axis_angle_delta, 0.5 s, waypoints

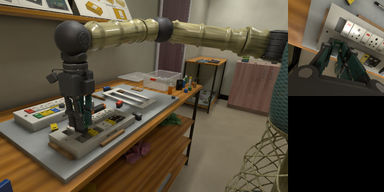R 895 -101 886, -1 0 -100, -63 -78 1, 19. Base. Camera 841 389 1138, -26 -91 -34, -97 25 5

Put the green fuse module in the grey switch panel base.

position: 0.2 1.5 -0.5; rotation: 0.00 -0.06 -1.00 7.5; gripper: 1.0
base: 0.0 0.0 0.0
